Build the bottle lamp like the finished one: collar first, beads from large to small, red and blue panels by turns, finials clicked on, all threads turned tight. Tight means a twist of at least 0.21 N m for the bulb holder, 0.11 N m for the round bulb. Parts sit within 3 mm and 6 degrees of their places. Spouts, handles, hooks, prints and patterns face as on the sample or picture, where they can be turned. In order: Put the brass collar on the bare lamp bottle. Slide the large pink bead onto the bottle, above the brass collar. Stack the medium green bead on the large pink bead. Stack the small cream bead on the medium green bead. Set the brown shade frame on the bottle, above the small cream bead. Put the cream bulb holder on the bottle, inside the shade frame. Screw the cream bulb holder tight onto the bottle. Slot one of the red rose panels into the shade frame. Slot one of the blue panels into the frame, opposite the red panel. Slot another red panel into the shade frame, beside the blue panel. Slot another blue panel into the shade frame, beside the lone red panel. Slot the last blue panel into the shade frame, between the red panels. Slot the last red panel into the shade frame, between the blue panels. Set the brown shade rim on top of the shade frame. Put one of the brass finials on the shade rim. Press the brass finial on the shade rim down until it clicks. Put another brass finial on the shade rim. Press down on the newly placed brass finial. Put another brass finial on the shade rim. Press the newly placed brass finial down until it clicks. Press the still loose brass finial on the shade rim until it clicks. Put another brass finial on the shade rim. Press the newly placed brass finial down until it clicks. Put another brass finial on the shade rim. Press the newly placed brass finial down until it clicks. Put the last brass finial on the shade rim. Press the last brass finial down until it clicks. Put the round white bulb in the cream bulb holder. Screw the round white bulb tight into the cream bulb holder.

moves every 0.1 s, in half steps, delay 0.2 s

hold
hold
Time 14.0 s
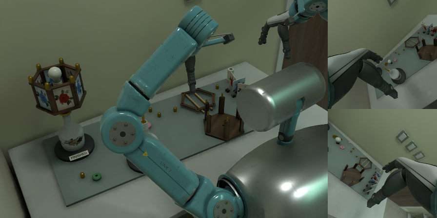C537 R582635505500600500453500588096t515488623i521606624m504606625e651630497 L506630457500600500547500412096t515512623i523394624m506394625e471626401

Li501500500
Li502500500m501500500
Li502500500m502500500
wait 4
L500498500i501502501
L497490503t500495501i501509501m500506500
L494486508t500489501i500514501m500512500
L480500525t500488501i500512500m500512500e499502504
L466524545t500487500i500510500m500512500e485516509
L452548559t500490500i500504500m500510500e473530514
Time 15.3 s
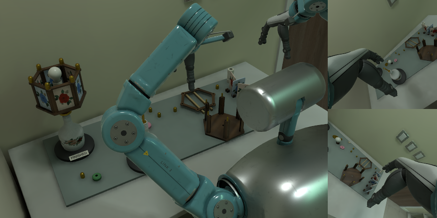C537 R582635505500600500453500588096t515488623i521606624m504606625e651630497 L506628458500600500547500412084t515504624i524407626m506403625e472626402

L447564565t500495500i500504500m500505500
L446572567t500496500i500501500
L444574568t500484499i499508500m500507499
L443574567t500496500i500502500m500502500
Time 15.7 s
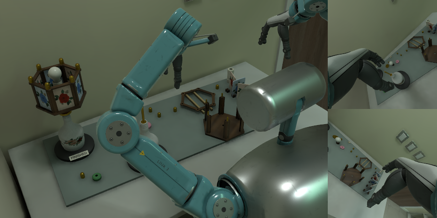C537 R582635505500600500453500588096t515488623i521606624m504606625e651630497 L496639470500600500547500412065t515493624i524414626m506413625e466633405

L441574566t500503500i500499500
L441574563e480538512
L441574563
L438572563
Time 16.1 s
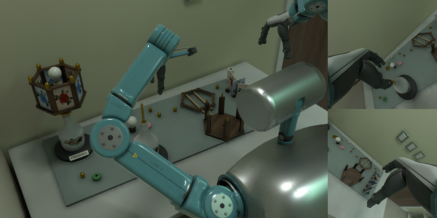C537 R582635505500600500453500588096t515488623i521606624m504606625e651630497 L482656486500600499547499412060t515490624i524415626m506415625e460642409

L438572563
L438574560
L436574559
L435576555e495532522
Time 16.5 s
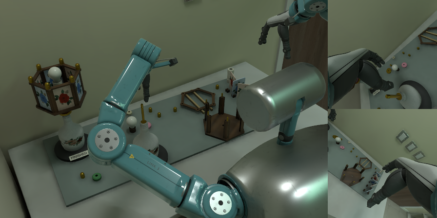C537 R582635505500600500453500588096t515488623i521606624m504606625e651630497 L469672499500600499547499412061t515491624i524415626m506415625e458651414

L434576552
L434576549
L434580547
L435584542
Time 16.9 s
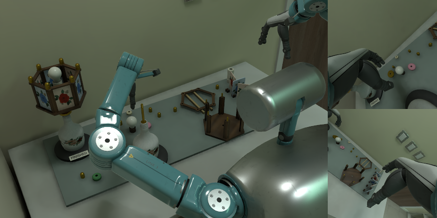C537 R582635505500600500453500588096t515488623i521606624m504606625e651630497 L455688511500600499547499412061t515491624i524415626m506415625e457659419

L440584536
L450578526
L465568518
L480548509
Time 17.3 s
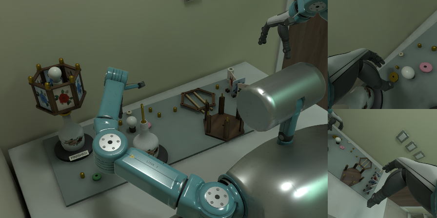C537 R582635505500600500453500588096t515488623i521606624m504606625e651630497 L443705518500600499547499412061t515491624i524415626m506415625e458668425

L492530504
L497514500e498500499
L500506500
hold
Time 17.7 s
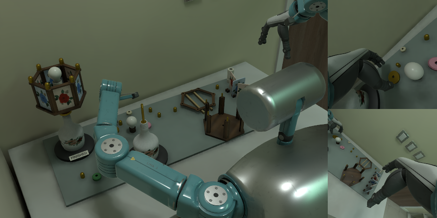C537 R582635505500600500453500588096t515488623i521606624m504606625e651630497 L440713520500600500547500412061t515491624i524415626m506415625e458671426

L500500500
hold
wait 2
L500508500
L500516500
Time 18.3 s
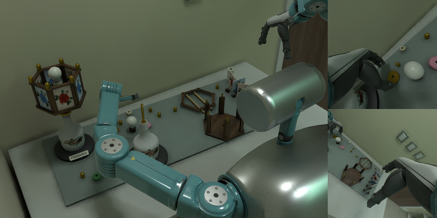C537 R582635505500600500453500588096t515488623i521606624m504606625e651630497 L440713520500600500547500412061t515491624i524415626m506415625e458671426

L500528497
L500538497
L498542499
L500540500
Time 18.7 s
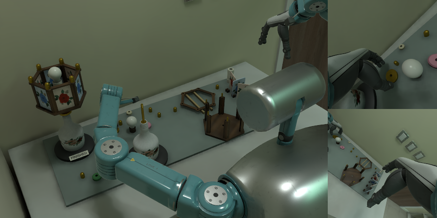C537 R582635505500600500453500588096t515488623i521606624m504606625e651630497 L440718519500600500547500412061t515491624i524415626m506415625e457674425

L500530500
L500520500
L500510500
hold
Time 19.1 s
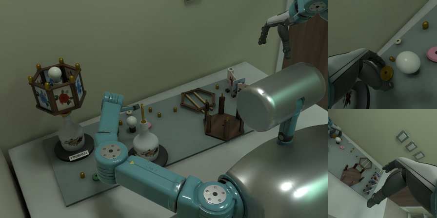C537 R582635505500600500453500588096t515488623i521606624m504606625e651630497 L440725519500600500547500412061t515491624i524415626m506415625e457677425

Lm501499500
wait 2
L500502500t500495500i500504500m500505500
hold
Lt500495500
Lt500495500i500504500m500505500
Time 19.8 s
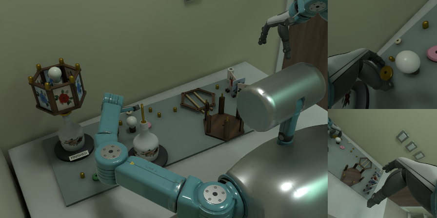C537 R582635505500600500453500588096t515488623i521606624m504606625e651630497 L440725519500600500547500412057t515489624i524416626m506418625e457677425

Li500505500m500505500
Lt500496500m500505500
Lt500496500i500505500m500505500
Lt500496500i500505500m500505500
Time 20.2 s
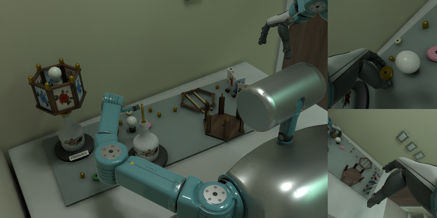C537 R582635505500600500453500588096t515488623i521606624m504606625e651630497 L440725519500600500547500412049t515486624i524419626m506424625e457677425

Lt500496500i500505500m500505500
Lt500495500i500505500m500505500
Li500506500m500499500
Lt500500499i500507500
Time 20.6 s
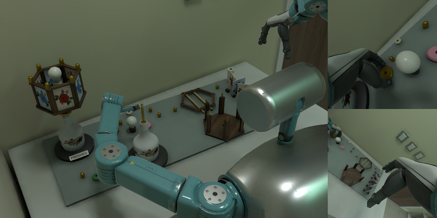C537 R582635505500600500453500588096t515488623i521606624m504606625e651630497 L440725519500600500547500412042t515484625i524423626m506429625e457677425

Li500507500m500499500
Lt500501500i500508499
Li500506499
Lt500494500i499505499m500503499
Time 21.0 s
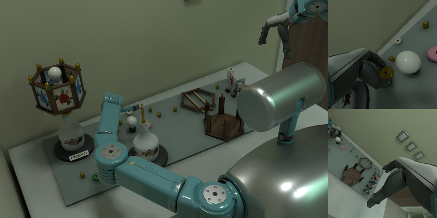C537 R582635505500600500453500588096t515488623i521606624m504606625e651630497 L440725520500600501547501412041t515484624i524427626m506427625e457677425

Lt501487498i499506498m500505498
Lt501483497i499509498m500506498
hold
Li499510498m500506498
hold
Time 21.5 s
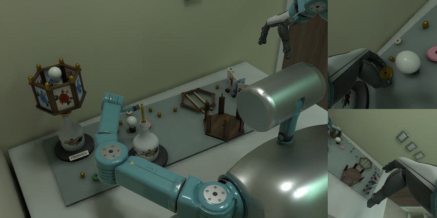C537 R582635505500600500453500588096t515488623i521606624m504606625e651630497 L440725519500600500547500412037t515481624i525428626m507429625e457677425

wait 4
L501494498
L501486498
L501468498
L504454498t501490499i498507499m500504499
L510436490e499466492
L517426483t501488498m500505499e497458482
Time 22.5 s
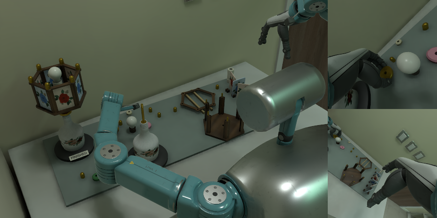C537 R582635505500600500453500588096t515488623i521606624m504606625e651630497 L440719519500600500547500412037t515482624i524429626m507429625e457675425

L524414471t501486498i499508498
L532412464t501485497i499509498m499506499
L537408461
L540408458
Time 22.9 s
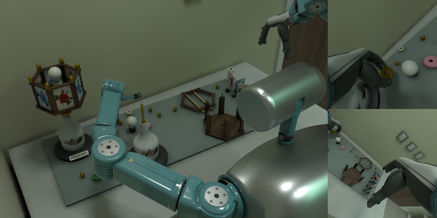C537 R582635505500600500453500588096t515488623i521606624m504606625e651630497 L444705514500600500547500412037t515482624i524429626m507430625e455666420

L539410455m500506498
L541412453e501458473
L542412454e505458475
L543414453e508458478
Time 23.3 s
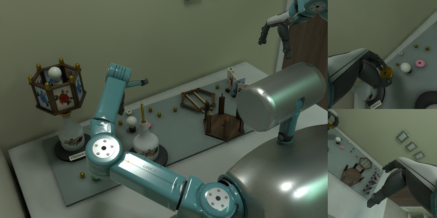C537 R582635505500600500453500588096t515488623i521606624m504606625e651630497 L453684504500600500547501412037t515482624i524429626m506430625e455658413

L543416453e509460479
L545416451e511462483
L546416450e513462484
L546418450e515460484
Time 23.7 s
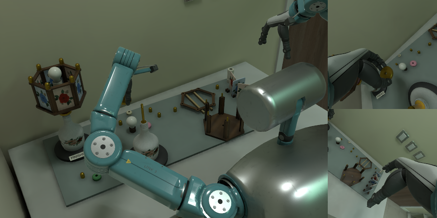C537 R582635505500600500453500588096t515488623i521606624m504606625e651630497 L461668495500600500547500412037t515482624i524429626m506430625e456650409

L545430451
L541446456
L532474464
L524500473
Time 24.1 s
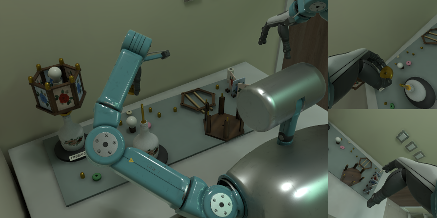C537 R582635505500600500453500588096t515488623i521606624m504606625e651630497 L471652485500600500547500412037t515482624i524429626m506430625e459643406

L511516486
L504516495
hold
L500502500
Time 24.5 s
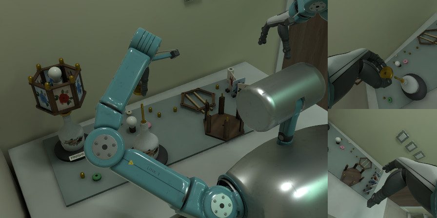C537 R582635505500600500453500588096t515488623i521606624m504606625e651630497 L475652480500600500547500412037t515482624i524429626m506430625e458643403

hold
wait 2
L502510501
L502520501
L500530503
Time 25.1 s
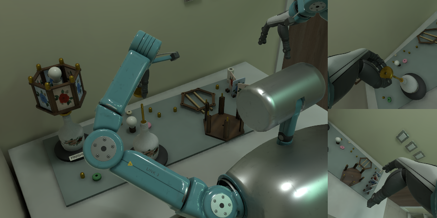C537 R582635505500600500453500588096t515488623i521606624m504606625e651630497 L475653480500600500547500412037t515482624i524429626m506430625e458644403

L500536503499500502500
L499538502
L500532500e492512491
L500526500e495506491
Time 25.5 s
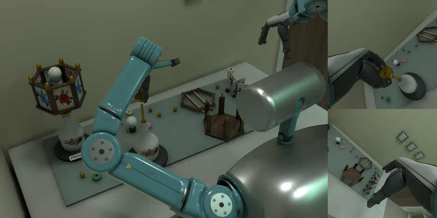C537 R582635505500600500453500588096t515488623i521606624m504606625e651630497 L475660480499600499547500412037t515482624i524429626m506430625e456647403

L500518500
hold
L500502500
hold
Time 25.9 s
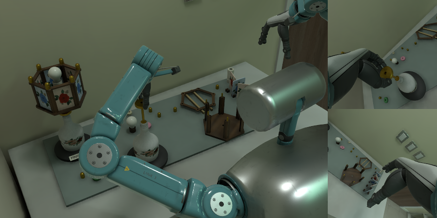C537 R582635505500600500453500588096t515488623i521606624m504606625e651630497 L475665480499600499547500412037t515482624i524429626m506430625e455649401

hold
L500506500
L500512500
L500514500
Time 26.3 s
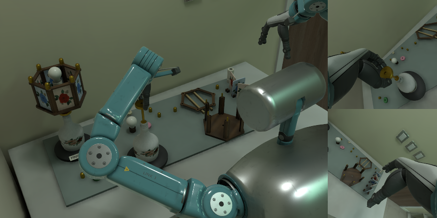C537 R582635505500600500453500588096t515488623i521606624m504606625e651630497 L475665480499600499547500412037t515482624i524429626m506430625e455649401

L500514500
hold
hold
hold
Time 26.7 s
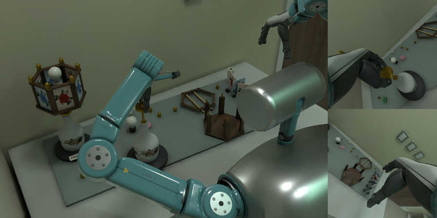C537 R582635505500600500453500588096t515488623i521606624m504606625e651630497 L475668480499600499547500412037t515482624i524429626m506430625e454650401

L500506500
L500516500
L500530500
L500540500
L500546500
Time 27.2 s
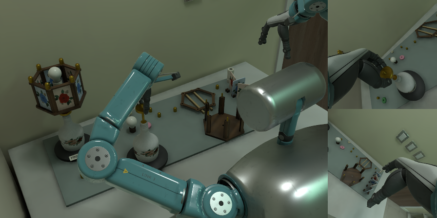C537 R582635505500600500453500588096t515488623i521606624m504606625e651630497 L475671480499600499547500412037t515482624i524429626m506430625e453652400

L500544500
L500534500t500485497
L501522498
L500510500
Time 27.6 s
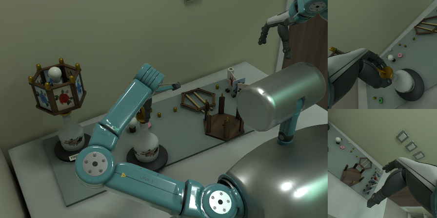C537 R582635505500600500453500588096t515488623i521606624m504606625e651630497 L475680480499600499547500412037t515482624i524429626m506430625e452656399

hold
L500500500
hold
hold
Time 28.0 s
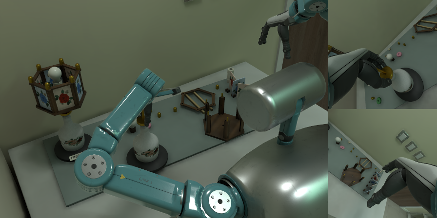C537 R582635505500600500453500588096t515488623i521606624m504606625e651630497 L475682480499600499547500412037t514482624i524429626m506430625e451657399

Lt500492499i500504499m500503499
Lt500499500i500501500m500501500
Lt500501500i500499500m500499500
Lt500501500i500498500m500498500
Lt500502500i500497500m500497500
Lt500502500i500497500m500497500
Lt500507500i500491500m500491500
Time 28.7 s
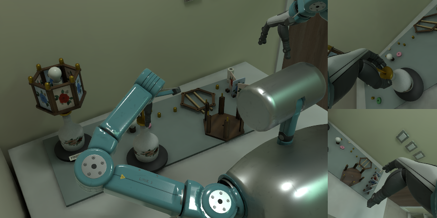C537 R582635505500600500453500588096t515488623i521606624m504606625e651630497 L475682480499600499547500412042t514484624i524427626m506427625e451657399

Lt501505500m500491500
Lt501503500
Li499498500
hold
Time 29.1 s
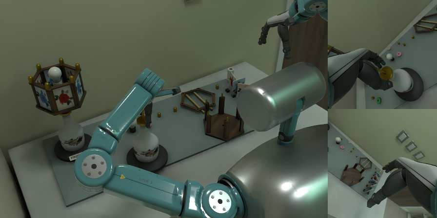C537 R582635505500600500453500588096t515488623i521606624m504606625e651630497 L475682480499600499547500412057t515490624i524418626m506417625e451657399

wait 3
L500492500
L500482500
L498464499e507480501
L490452497500502500500
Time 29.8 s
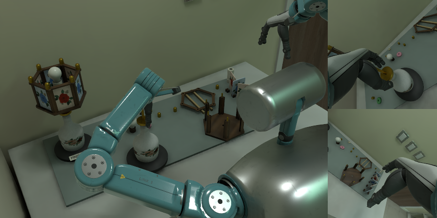C537 R582635505500600500453500588096t515488623i521606624m504606625e651630497 L475680480499600499547500412057t515490624i523418626m506417625e452656399

L464454487500506500500
L439466476501510498500
L433484471501510498500
L442502476500508500500
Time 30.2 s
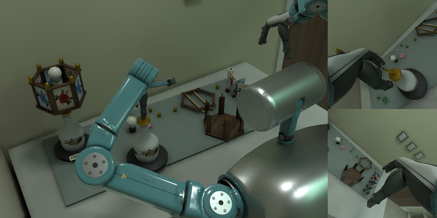C537 R582635505500600500453500588096t515488623i521606624m504606625e651630497 L468671478500600500544500410057t515490624i523418626m506417625e452654395

L464512487500506500500
L484516495
hold
L500504500
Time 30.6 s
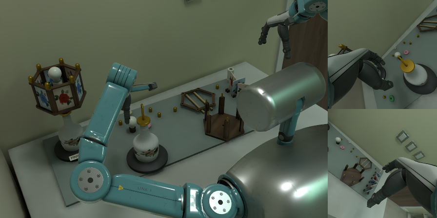C537 R582635505500600500453500588096t515488623i521606624m504606625e651630497 L460673474500600500539500408057t515490624i523418626m506417625e450658390

hold
hold
B504499499
B516498497
B530496495
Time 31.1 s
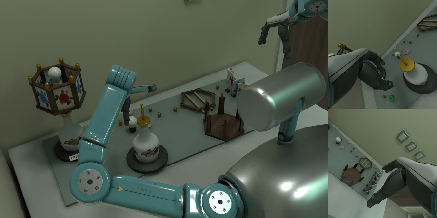C537 R582635506500600500453500588096t515488623i521606624m504606625e651630498 L460673475500600500539500408057t515490624i523418626m506417625e450659391

B537495494
B532496495
B518498497
hold
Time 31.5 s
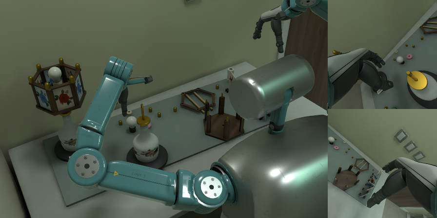C537 R579636521500600500455500589096t515488623i521606624m504606625e648630510 L456674492500600500538500407057t515490624i523418626m506417625e445659406

hold
hold
hold
hold
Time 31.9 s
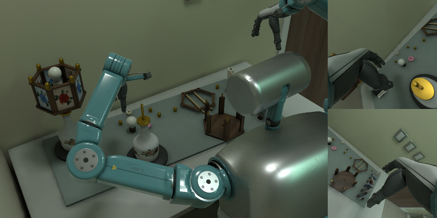C537 R579635520500600500454500589096t515488623i521606624m504606625e648630511 L456673491500600500538500407057t515490624i523418626m506417625e445659407

hold
L502492501t500498500
L502486507500504500500t500494500i500502500m500503500
L511492522500510500500t500498500i500501500m500501500
L521510540500518500500
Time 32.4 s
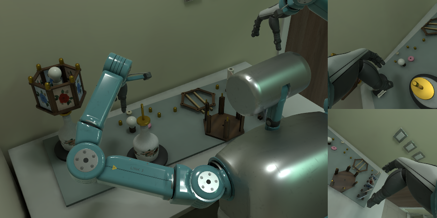C537 R579635520500600500455500589096t515488623i521606624m504606625e648630511 L456672492500600500537500407054t515488624i523418626m506418625e445658408

L527536556500526500500
L529556562500532500500t500501500
L531568564500534500500
L531572564500534500500
